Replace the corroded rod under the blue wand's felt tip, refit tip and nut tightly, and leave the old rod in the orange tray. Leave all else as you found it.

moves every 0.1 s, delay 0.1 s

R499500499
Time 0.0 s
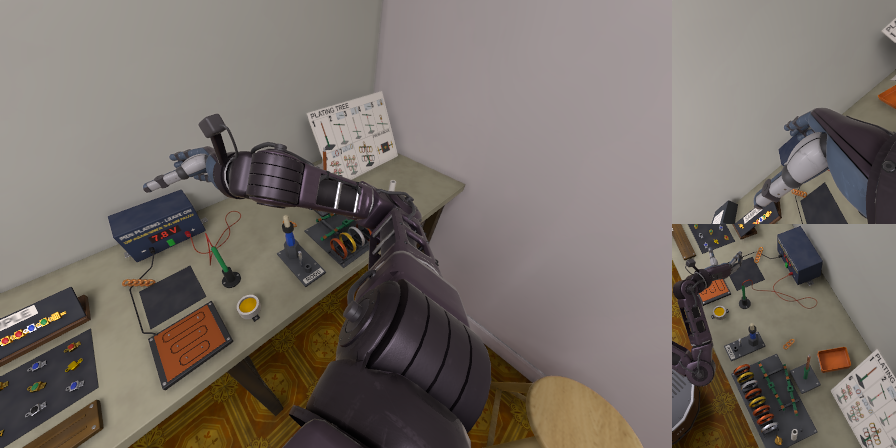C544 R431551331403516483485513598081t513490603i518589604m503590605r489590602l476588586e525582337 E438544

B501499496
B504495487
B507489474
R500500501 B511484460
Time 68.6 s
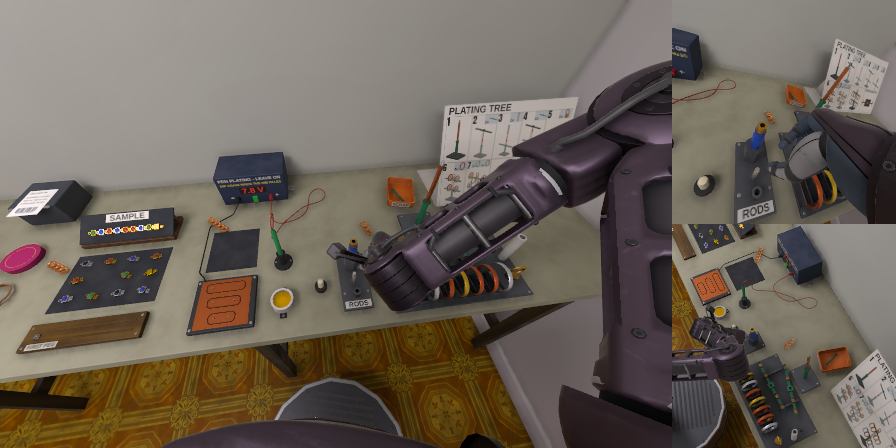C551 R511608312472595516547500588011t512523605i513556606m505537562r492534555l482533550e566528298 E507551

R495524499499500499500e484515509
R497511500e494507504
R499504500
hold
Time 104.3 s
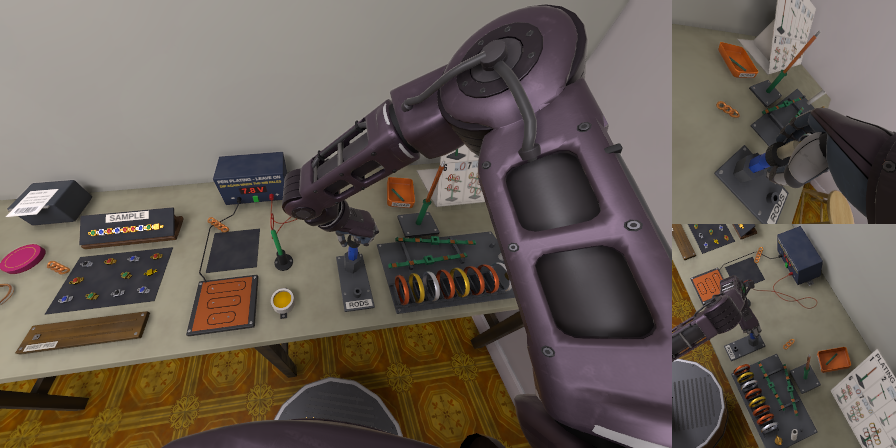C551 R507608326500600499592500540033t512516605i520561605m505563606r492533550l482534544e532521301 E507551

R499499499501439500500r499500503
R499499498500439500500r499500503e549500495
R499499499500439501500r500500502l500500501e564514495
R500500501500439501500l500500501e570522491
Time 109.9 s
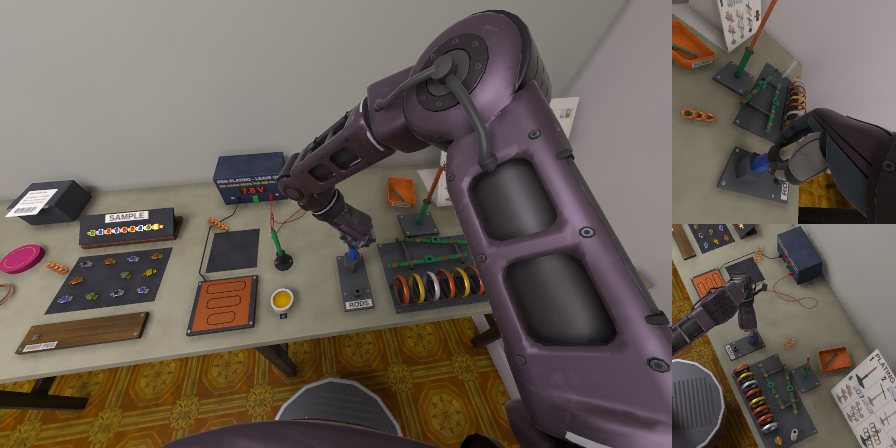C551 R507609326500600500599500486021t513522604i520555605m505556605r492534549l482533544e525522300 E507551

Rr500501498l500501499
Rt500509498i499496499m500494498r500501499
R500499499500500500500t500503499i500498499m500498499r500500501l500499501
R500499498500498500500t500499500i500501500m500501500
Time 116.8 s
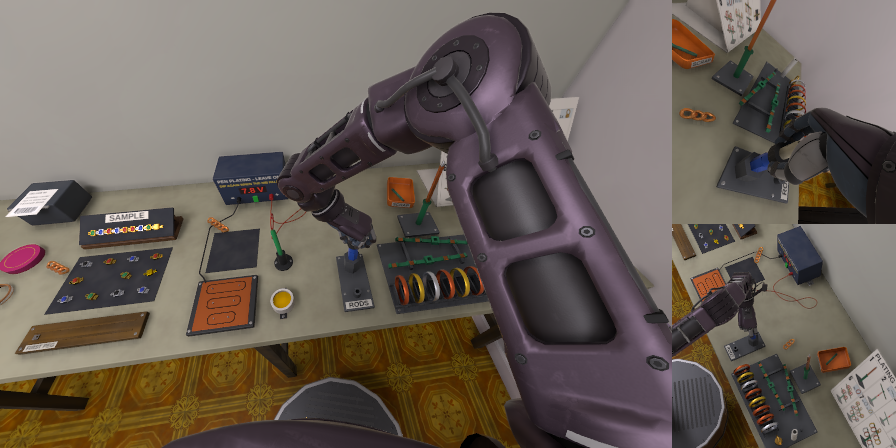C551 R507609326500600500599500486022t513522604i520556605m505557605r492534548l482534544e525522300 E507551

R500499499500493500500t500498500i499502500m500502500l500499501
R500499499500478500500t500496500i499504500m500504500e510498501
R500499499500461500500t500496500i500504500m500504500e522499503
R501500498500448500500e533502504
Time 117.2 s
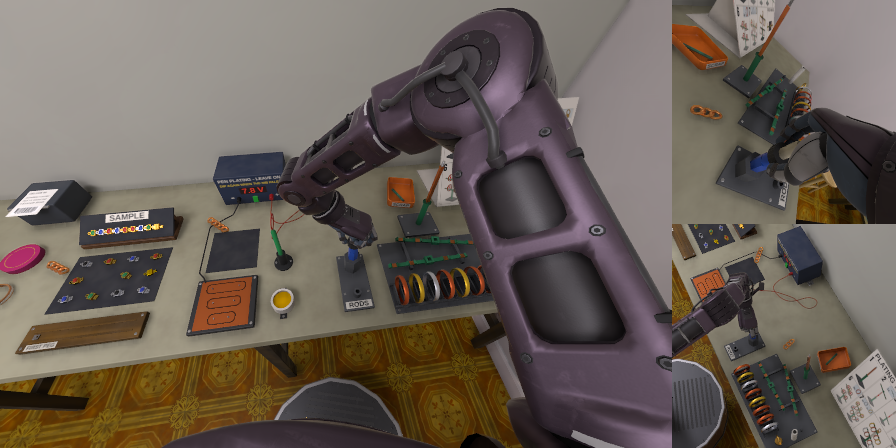C551 R507609326500600500600500504028t513519605i519559606m505560605r492533549l482533544e526522300 E507551

R500500499500442500500i500502500r500500501l500500501e538502503
R499499500501440500500t500499500r500500503l500500503e533492497
R499499500501439500500t500499500i500501500
R499500498500439500500r499501504e547500495
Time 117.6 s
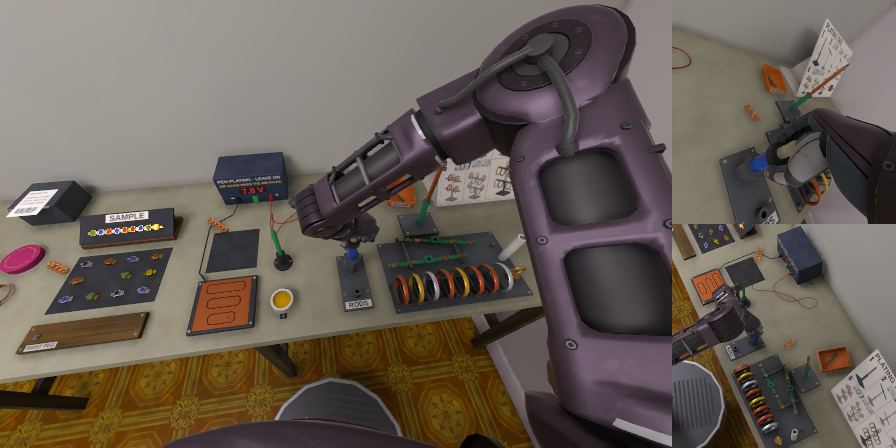C551 R507609326500600500567500574032t513517605i519562606m505562606r492533551l482533546e539521301 E507551

R499500498499439500500l500500501e568519496
R500500500500439501500r500501503l500500501e570523491
R501499501501439501500r500500502l500500501e564521484
R500499500501438501500l500500501e556517480
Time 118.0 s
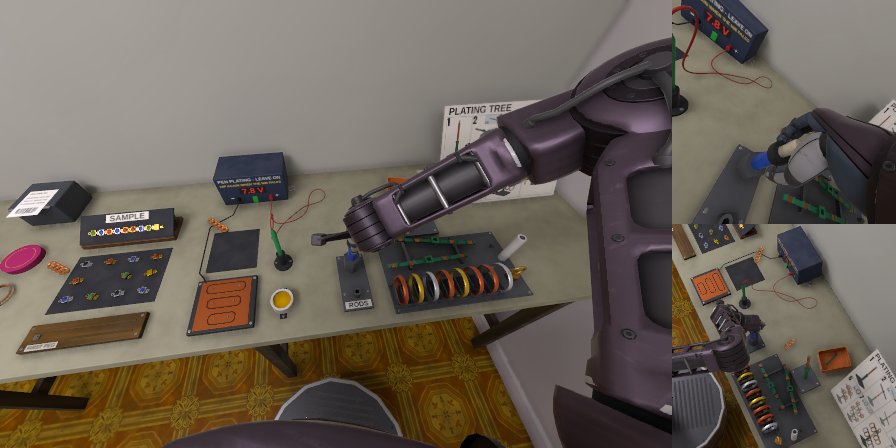C551 R507609326501600499491501600033t513517605i520562606m505562606r492534554l482533548e560525298 E507551

R499500500500443501500l501500502e541513483
R499500501500451500500e523504488
Rt500505500i500494500m500494500e514507494
R499499501500504501500
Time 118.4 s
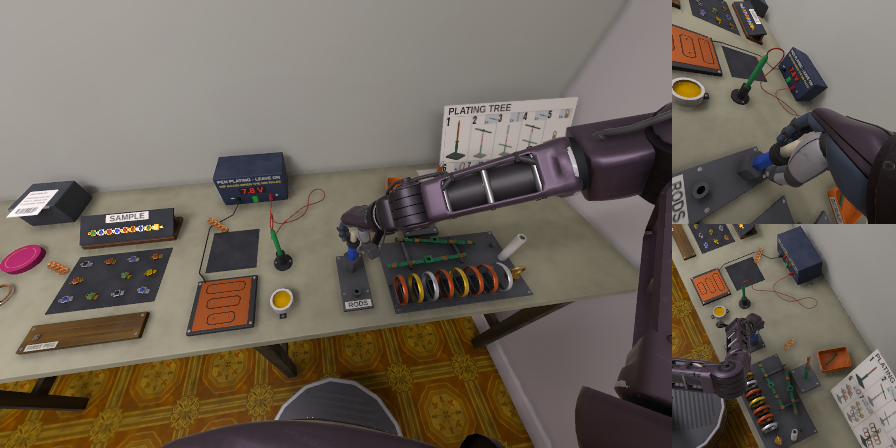C551 R507609326501600500427501569033t513517605i520562606m505562606r492534555l482533550e577529292 E507551

R499500500500533500500t500505500i500494500m500494500e504525505
R500500500501551500500i500494500m500499500
R499500500501559500500t500504499i500497499m500497499e472515520
R498500500500562500500t501512497i499493498m499492497r500500498l500500499e454493523
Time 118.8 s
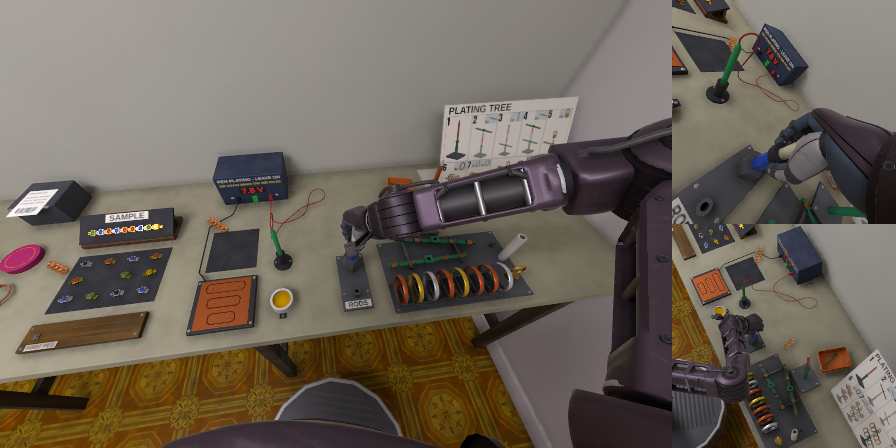C551 R507609326500600500464500593024t512520605i520556606m506558606r492534555l482533550e578536294 E507551

R498500499500562500500t502520493i499490496m499489495l500500498e435472521
R499500499500562499500t503522492i498489496m499488495r500500497e425461514
R500499499500562498500t503522493i498489497m500488496l501500498e423461506
R500499500500563498500i498489497r500500498l501500498e433474501
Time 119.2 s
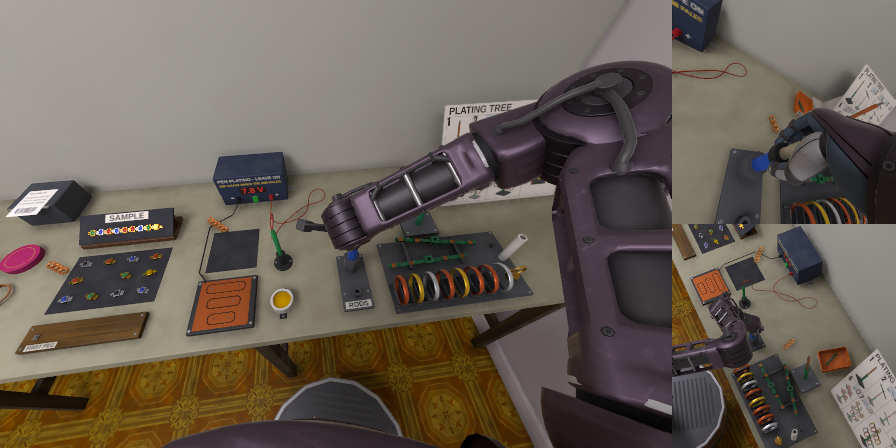C551 R507609326499600499545501589020t513523604i520555605m505557605r492534553l482533548e556530301 E507551

R500499499501562499500r500500498e445488499
R500499499501562500500t501521493i499488496r500500498l500500498e454493497
R500499499500557500500e461495496
R499499499500549500500r500500498l500500498e469498496
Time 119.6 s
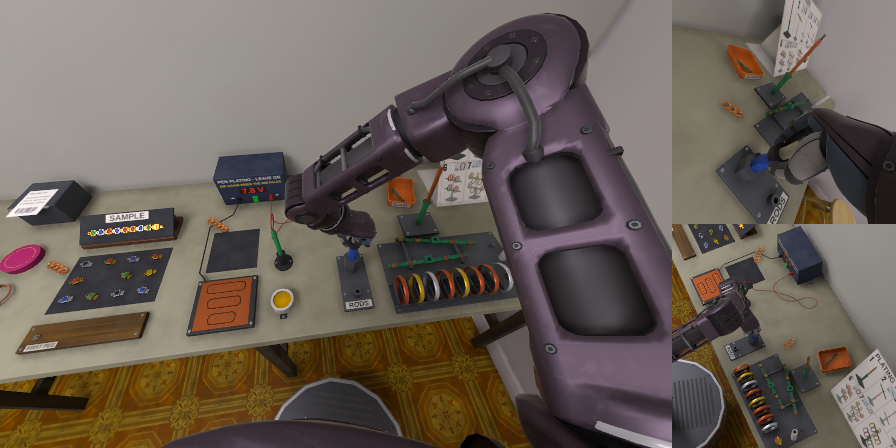C551 R507609326500600500597500526020t513523604i520554605m506556606r492534551l483533546e534523301 E507551

R499499498500534500500t501511497i499495499m500494498r500500499l500500499e480500497
R500499498500518500500t501500500i499500500m500499500r500500501l500500501
R500499498499498500500t501498500i499503500m500502500
R500499498499478500500t501496500i499504500m500504500e510499501
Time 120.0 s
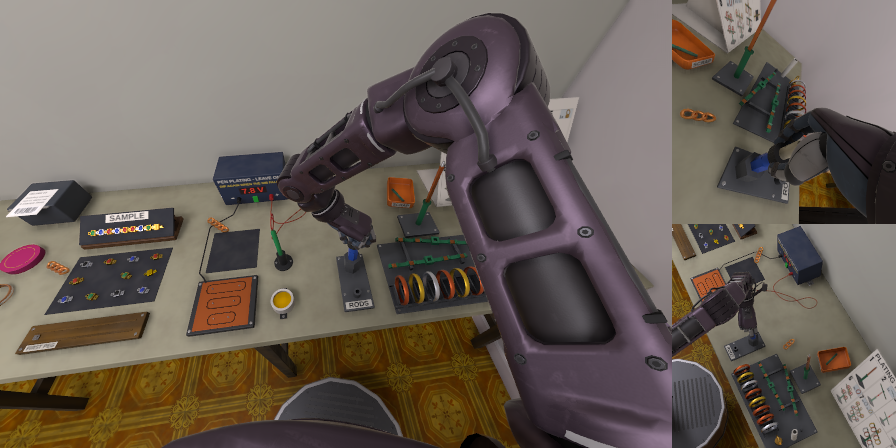C551 R507609326500600500599500486022t512522604i521555606m506557606r492533550l482533545e525522300 E507551

R500499498500461500500t501495500i500507500m500506499r500500501l500500501e522500503
R500500499500449500500t500495500m500504499r500500503l500500501e534503505
R500500500500441500500t500498500l500500501e538502503
R499499500501438500500i500501500r500501503l500500501e533492497
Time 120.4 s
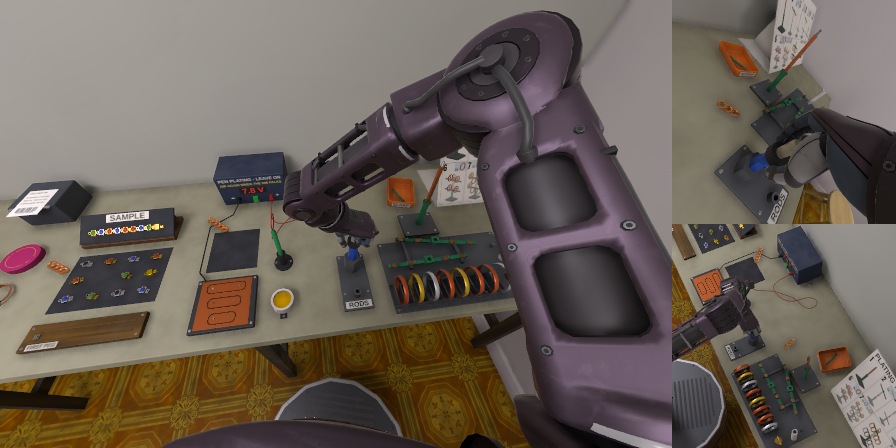C551 R507609326500600499592500540034t513516604i520562606m506563605r492533553l482533547e532522301 E507551

R499499499501438501500r500500502l500500501
R499499498500439500500l500500501e548500495
R499500498500439500500l500500501e567520496
R500500500500440501500l501500502e569521490
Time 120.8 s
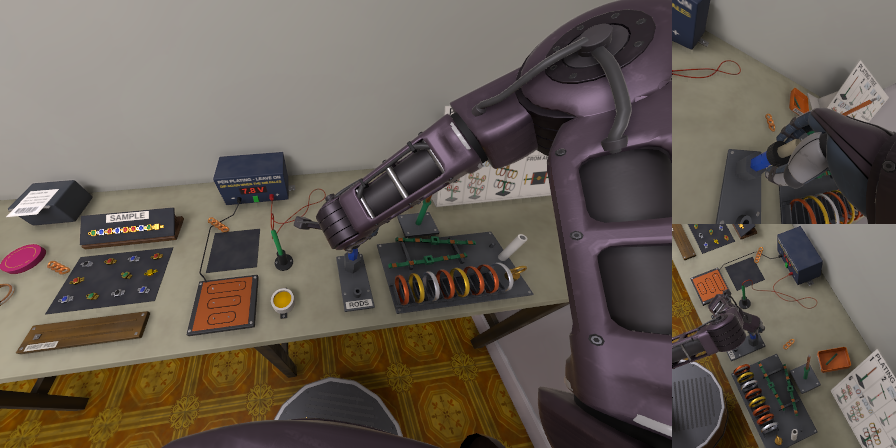C551 R507609326501600500532500595034t513516604i520563606m506563605r492533555l482533548e548520300 E507551

R500500501500439501500e565520484
R500500500500439500500l500500501e555517481
R499500500501443500500l500500501e542514483
R500500501500451501500e524504488
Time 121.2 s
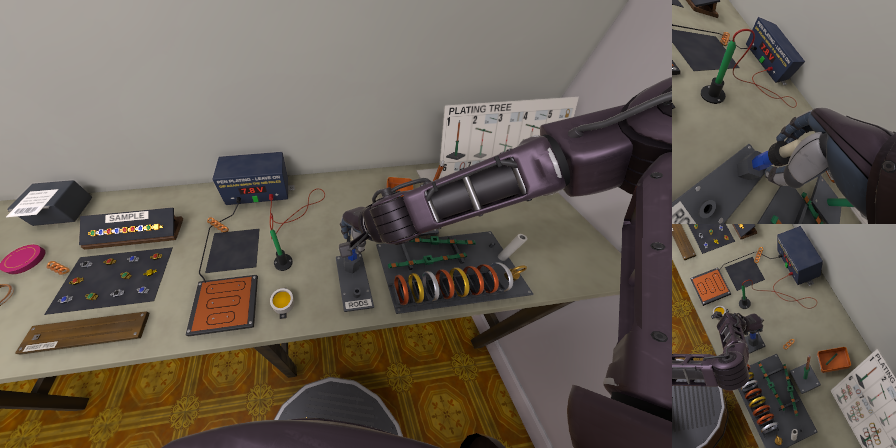C551 R507609325501600499451501587034t513516604i520563606m506563605r492533555l482533550e571528295 E507551

R499500501500473501500t500505500i500494500m499496500e514506494
R499499501500505501500
R499500500500533500500i500494500m500496500
R499499500500551500500t500504500i500494500m500496500e490523512
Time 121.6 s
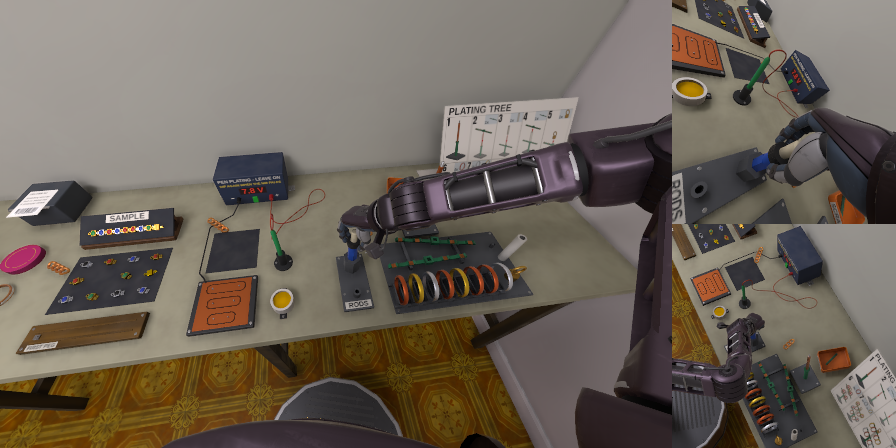C551 R507609326501600500429501570027t513519604i520558606m505560605r492533555l482533550e579532292 E507551

R499499500501560500500t500504500i500494500m500496500e471515520
R499500500501562500500i499499499m499500500e452495523
R500500500500562499500t501504499i499496499m500497499e437473520
R501500500500562499500t503513496i498493497m500492497r500501498l500500498e426463514
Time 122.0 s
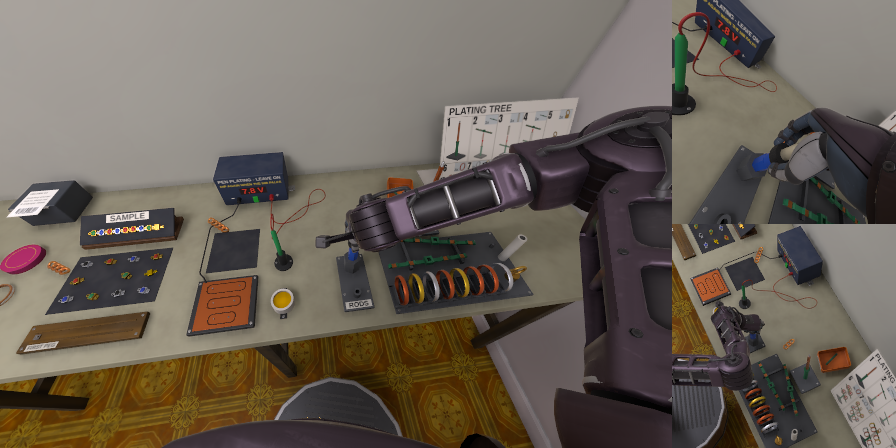C551 R506609326499600499495501600023t511522605i521554606m505560606r492533555l482533550e570537299 E507551

R501499500500562499500t504520493i498488496m500487495r500500497e424462505
R501499499501562499500t503521493i498487496m499488496e433474501
R502499498500563499500t506521493i497489497r500500498l501500498e445486498
R503499497500562499500t509521493m498486495r500500498e455494497
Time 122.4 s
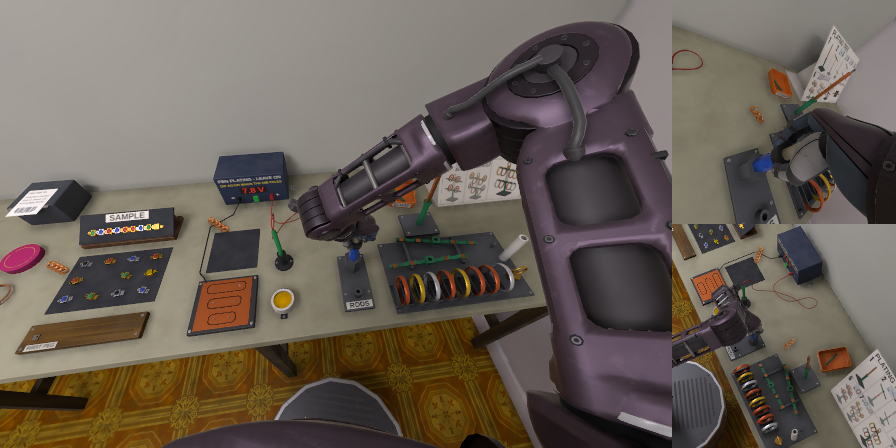C551 R507609326500600500577500564018t507524603i522550605m506560605r492533552l482533548e543524301 E507551

R502499498500498500500t513521493m498485494r500500498l501500498e502500500
Rt516521493m498485495r500500498l500500498
Rt517522492m499486495r500500498
Rt512523492i497490497m500488496r500500498l500500498
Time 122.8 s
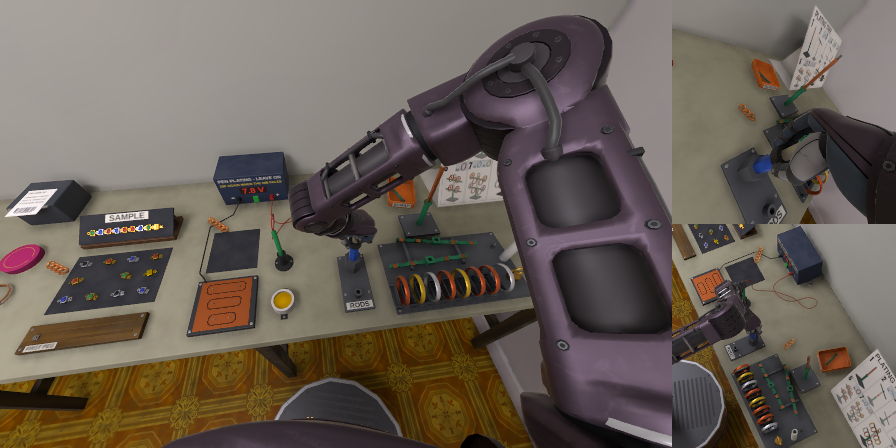C551 R506609327500600501582499557019t509523604i521552605m505557605r492534550l483533546e537523301 E507551

hold
Rt510521493m499489496
R502500497500499501500t505510498i499495498m499495498
R503500496500497501500t500499500i500501500m499500500r500500501l500500501
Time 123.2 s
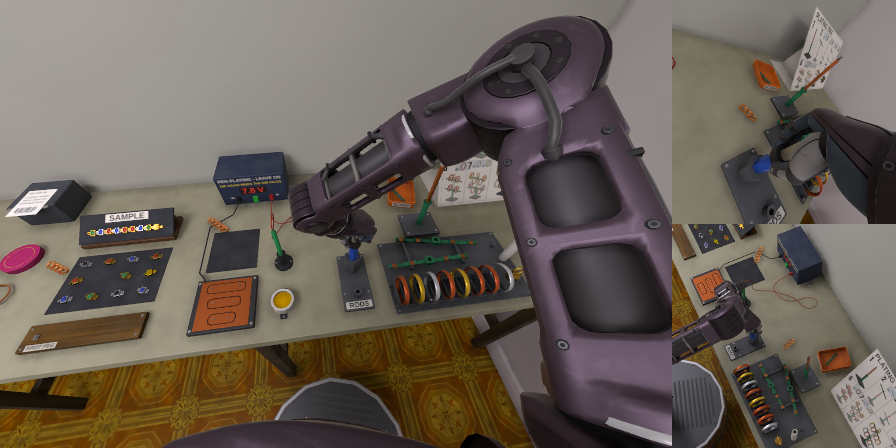C551 R506609327500600501582499557019t510523604i521552606m506558605r492533549l482533544e538523301 E507551

R503500496499495501500t500497500i500503500m500502500
R503500495499494500500t501496500i499504500m500504500
R502500496499494500500t502489499i501515499m500513499r500500502l500500501
R501500497499495500500t503488500i500517499m500509500r500500503l500500502e501494498
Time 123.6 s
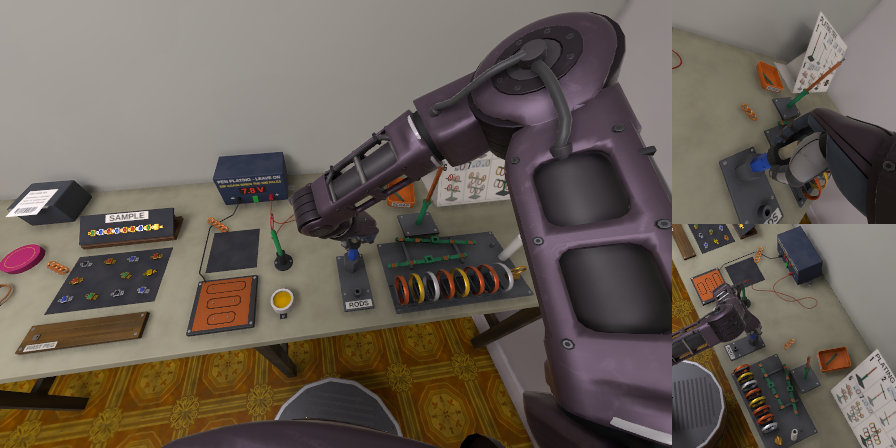C551 R507609326500600500578500562027t509519604i521556606m505561606r492533550l482533545e539522301 E507551

R500500499499497501500t502493500i498513499m500505500l500500503
R499499499500498501500i498503500
R499495499501499501500t501501500i499498500m500499500r499500502l500500502
R500487499503499502500e501485493
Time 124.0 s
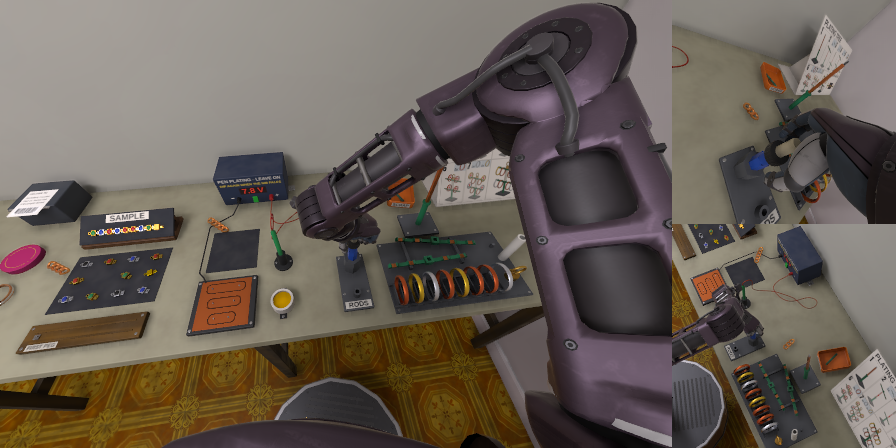C551 R507609326499600500576501565047t512510604i520570605m505569605r492533552l482533548e539521301 E507551

R500475499505498504500r500500502l500500501e506475487
R500463499507497506500l500500501e514469482
R500456501509498509500e522470480
R501455504512499511500r500501501
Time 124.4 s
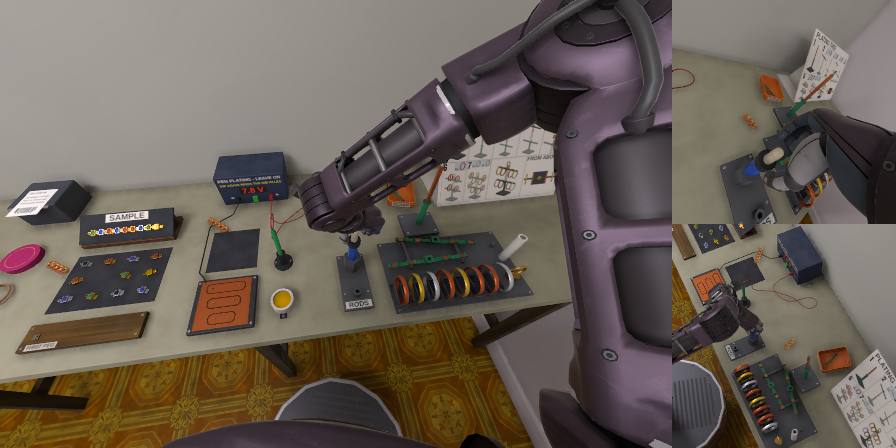C551 R507601326495600505574500567045t512511604i520569605m505568605r492533554l482533549e542513297 E507551

R500457507514499512500
R499459510514500513500
R499462510514500513500
R499467510513500512500
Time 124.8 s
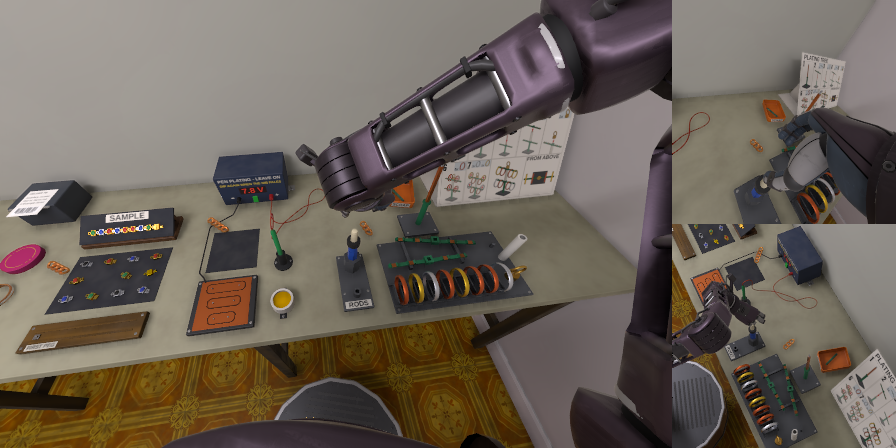C551 R507581330477594524573501568045t512511604i520569605m505568605r492534555l482533550e552504289 E507551

R499475507510500509500e515492488
R499482505506500506500e509494491
R499490502504500503500
hold
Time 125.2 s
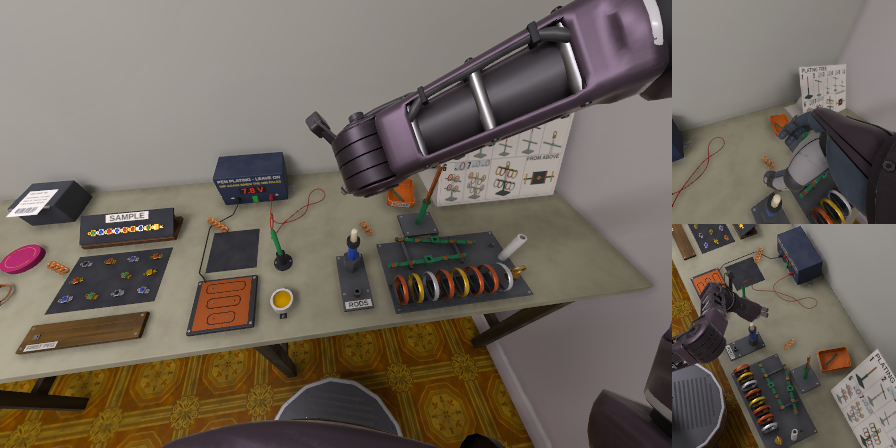C551 R507572333466587536573501568045t512511604i520569605m505568605r492534555l482533550e559500284 E507551

R499499500
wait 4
R498500500
R497501500
hold
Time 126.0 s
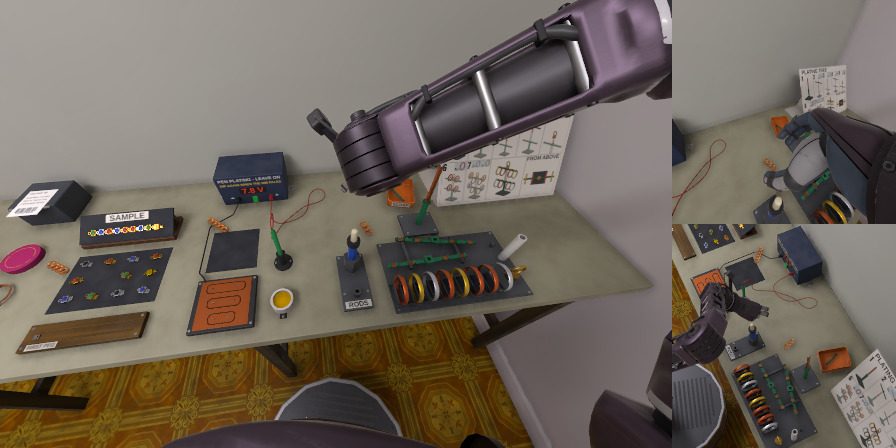C551 R506571333466587537573500568045t512511604i520569605m505568605r492534555l482533550e559500284 E507551

hold
hold
hold
hold
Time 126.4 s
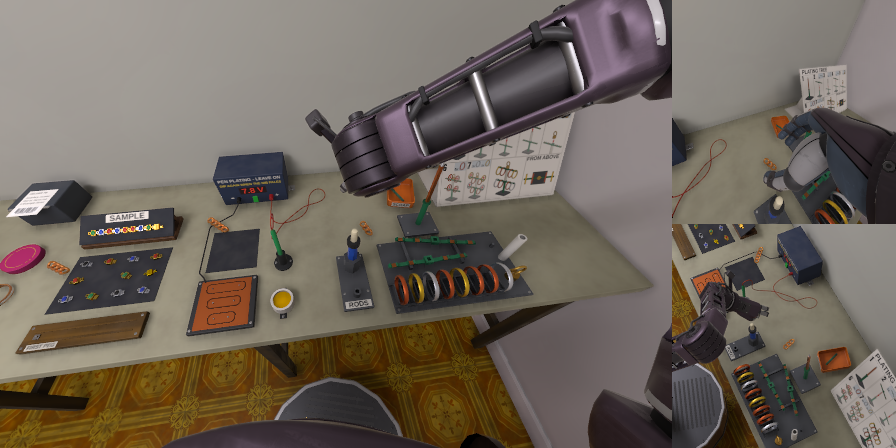C551 R506572333466587537573500568045t512511604i520569605m505568605r492534555l482533550e559500284 E507551

hold
hold
hold
hold
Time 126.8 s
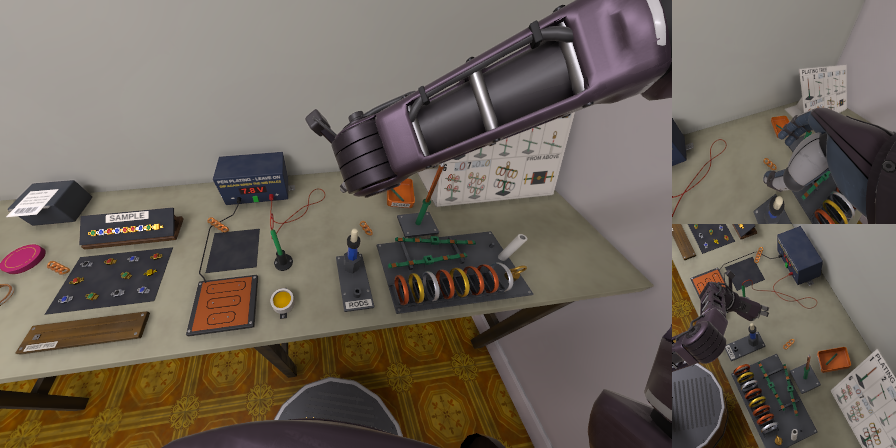C551 R506572333466587537573500568045t512511604i520569605m505568605r492534555l482533550e559500284 E507551

done
